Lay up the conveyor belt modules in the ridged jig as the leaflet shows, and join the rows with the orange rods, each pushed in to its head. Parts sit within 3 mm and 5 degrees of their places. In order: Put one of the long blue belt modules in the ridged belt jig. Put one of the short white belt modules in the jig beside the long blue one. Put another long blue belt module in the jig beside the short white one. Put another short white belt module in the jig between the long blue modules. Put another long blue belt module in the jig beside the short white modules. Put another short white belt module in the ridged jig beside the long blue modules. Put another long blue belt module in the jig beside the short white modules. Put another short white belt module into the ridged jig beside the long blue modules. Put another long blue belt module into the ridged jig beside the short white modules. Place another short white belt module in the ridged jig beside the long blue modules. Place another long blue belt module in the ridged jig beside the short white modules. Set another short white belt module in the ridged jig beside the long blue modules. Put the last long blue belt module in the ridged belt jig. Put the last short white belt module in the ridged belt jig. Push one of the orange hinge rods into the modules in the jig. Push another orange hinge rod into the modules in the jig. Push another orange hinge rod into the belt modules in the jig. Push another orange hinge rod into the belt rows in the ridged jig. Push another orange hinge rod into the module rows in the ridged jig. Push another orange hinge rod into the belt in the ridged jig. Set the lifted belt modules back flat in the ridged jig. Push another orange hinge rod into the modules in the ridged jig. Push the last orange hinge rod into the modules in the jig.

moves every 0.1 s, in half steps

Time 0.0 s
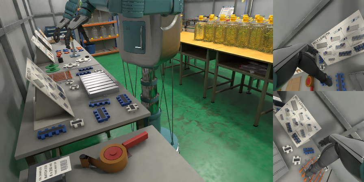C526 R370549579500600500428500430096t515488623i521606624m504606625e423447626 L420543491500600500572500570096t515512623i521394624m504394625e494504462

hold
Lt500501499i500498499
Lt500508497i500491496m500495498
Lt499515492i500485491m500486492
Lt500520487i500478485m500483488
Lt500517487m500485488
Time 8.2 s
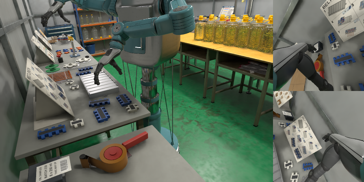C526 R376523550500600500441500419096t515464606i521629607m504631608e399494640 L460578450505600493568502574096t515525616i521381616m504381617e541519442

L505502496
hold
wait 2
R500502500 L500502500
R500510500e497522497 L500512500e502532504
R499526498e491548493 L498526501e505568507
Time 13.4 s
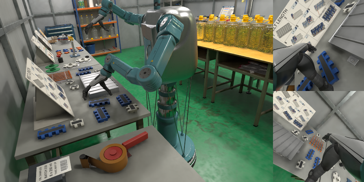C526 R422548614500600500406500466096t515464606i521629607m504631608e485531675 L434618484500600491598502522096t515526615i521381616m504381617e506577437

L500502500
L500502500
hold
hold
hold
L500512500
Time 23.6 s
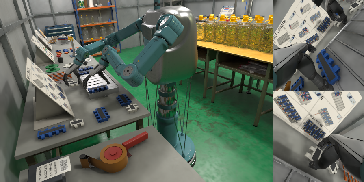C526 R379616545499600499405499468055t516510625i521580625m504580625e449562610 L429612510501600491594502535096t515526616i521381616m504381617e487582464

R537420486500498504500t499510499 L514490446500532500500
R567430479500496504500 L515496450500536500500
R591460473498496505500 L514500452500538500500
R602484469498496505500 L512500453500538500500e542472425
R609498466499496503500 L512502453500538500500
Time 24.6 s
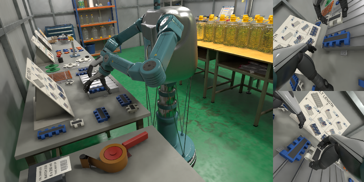C526 R429604529489599495408488462055t515510624i521580625m504581625e451567615 L435612485495600492594503467096t515526616i521381616m504381617e510567428

R598504468499496503500 L512502453500538500500
R586506471499496503500 L512504453502538499500
R571510478e508516464 L512502453502538499500
R556512482 L512502453500536500500
R533516490 L512502453499536498500
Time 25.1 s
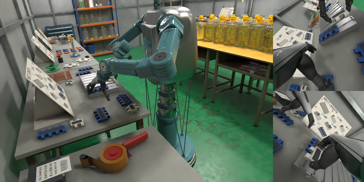C526 R447606523487599494409486460055t515510624i521580625m504581625e454573606 L438612474492600494579503439096t515526616i521381616m504381617e519557420

R515518495 L512502453499538498500
R504514498 L511502454500538500500
R500508500 L512504453500538500500
L513504451500538500500
L513506451500536500500
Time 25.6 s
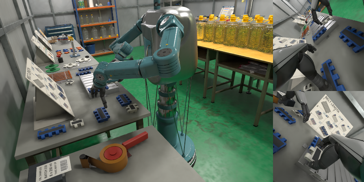C526 R449609523487599494409486460055t515510624i521580625m504581625e456575605 L442613459491600497551502414096t515526616i521381616m504381617e523553418

R500500500 L513510451500528500500
L512514453500516500500
Rt501510500 L509516470500508500500
L503518488
L501514497
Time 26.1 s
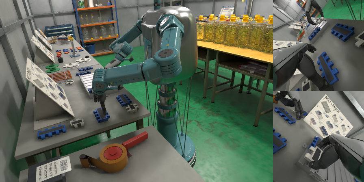C526 R449609523487599494409486460055t515510625i521580625m504581625e456575605 L444617451491600499541503409096t515526616i521381616m504381617e524554418

L499508498
hold
hold
hold
R500502500501500502500 L499512503
R501506502503500503500 L499526503499500498500
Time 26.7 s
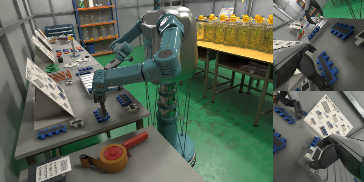C526 R449609523487599494410486460055t515510625i521580625m504581625e456575605 L444619451491600499541503409096t515526616i521381616m504381617e523555418

R501508502 L498536501
R501506502 L499536498
L500526500
L500516500
L500508500
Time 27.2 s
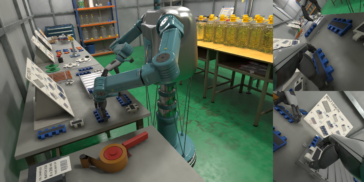C526 R449610523486599495410485460055t515510625i521580625m504581625e456575605 L443626451491600498541502409096t515526616i521381616m504381617e522558420

L500504500
hold
hold
Lt500498502i500502502m500502502
R500502500503500501500 Lt500495503i500504503m500504503
Li500504503m500505503
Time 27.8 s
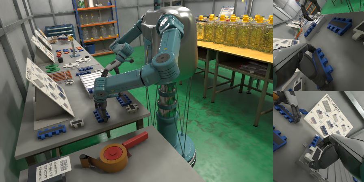C526 R449611523486599496410486459055t515510625i521580625m504581625e456575605 L444627451491600498541502409096t515523617i521384618m504383619e522559420

R501506497 Li500506503m500505503
R500508500 Lt500500499i500505503m500505503
R500510500 Lt500503498i500501500m500504503
R500510500 Li500499500m500505503
R500510500 Lm500505503
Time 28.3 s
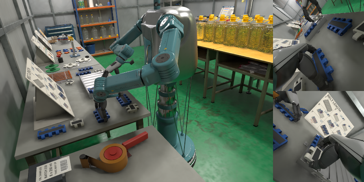C526 R450613523486599496410486459055t515510625i521580625m504581625e456576605 L443626452491600499541502409096t515524616i521386619m504389623e522559420

R500510500 Lm500506502
Lt500499500i500502501m500502500
Lt500495502i500505502m500502500
R500500500 L500500500500500500500t500491503i500507502m500503500
Lt500492503m500504501
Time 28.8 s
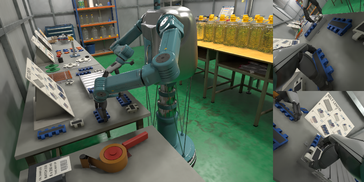C526 R450614523486599496410486459055t515510625i521580625m504580625e457576605 L444626451491600499541502409096t515521617i521388621m504390623e522559420

Li500505502m500506501
hold
Li500506503
hold
Rt500505500i500497500m500498500
Rt500501500i500499500m500499500
Rt500499500i500501500m500501500 Lt498497501
Rt500498500i500502500m500502500
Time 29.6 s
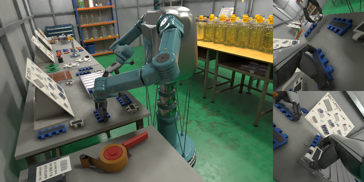C526 R450614523486599496410486459058t515509625i521581625m504581625e457576605 L443626452491600499541503409096t516520618i521388621m504390623e522559420

Rt500498500i500502500m500503500
Rt500497500i500503500m500503500
Rt500493500i500509500m500507500
Ri500511500
Rt500498500i500512500m500505500
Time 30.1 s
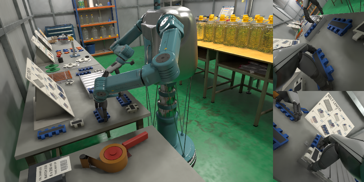C526 R450614523486599496410486459068t515503625i521583625m504588625e457577605 L444626452491600499541503409096t515520618i521388621m504390623e522559420

Ri500512499
Ri500513499
Ri500514499
Ri500515498
Ri501515498
Ri501516498
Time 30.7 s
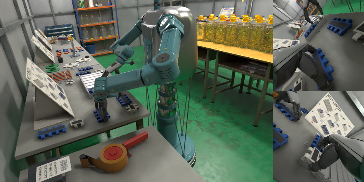C526 R449614523486599496410486459076t515503625i521598624m504590625e457577605 L443626452491600499541503409096t515520618i521388621m504390623e522559420

Ri500498500
R500494500i500492501 L500494500
R500482500i500491501 L500482500t498497501m501506502
R491468504i500495501 L499464503500496500500
R473458514500504500500 L500444509500488500500
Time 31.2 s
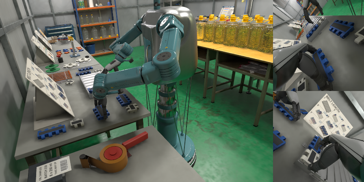C526 R448609524486599496410486460072t515503625i521591625m504590625e456575605 L443621452491600499543503410096t515521618i521389621m505390624e523557419

R449464529501508497500 L497440523500478500500
R426480541500514496500 L495450539500470500500
R410494548500518496500e488478547 L495468553500466500500
R404504550500520496500e491478545 L495478559500464500500
R404508550500520496500e495482539 L494486561502462499500
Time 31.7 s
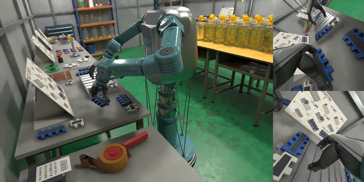C526 R427606535490599499404490474072t515503625i521590625m504590625e453570615 L442611464492600495567502426096t515521618i521389621m505390624e525552417

R404508550500520496500e497484534 L495492563502462499500
R407508551500520496500e497486528 L495494563500464500500t500497501m499506501
R407508551500520496500e496486521 L495494563500464500500
R406508550498520496500e495486513 L493496564501464502500
R404506550499520498500 L492496562501462502500
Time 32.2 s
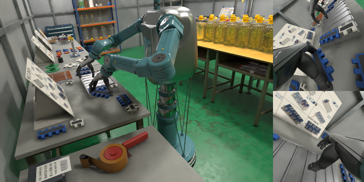C526 R401608549494600500401494492072t515503625i521590625m504590625e452565621 L441610481494600493588502452096t515521618i521389621m504391624e518559421

R404508550498518496500 L494496561500462500500
R406508550500518496500 L494494561500464500500
R406508550500520496500 L493494564500464500500
R408506549499520498500 L493494564500462500500
R413508546499516498500 L495494563500464500500
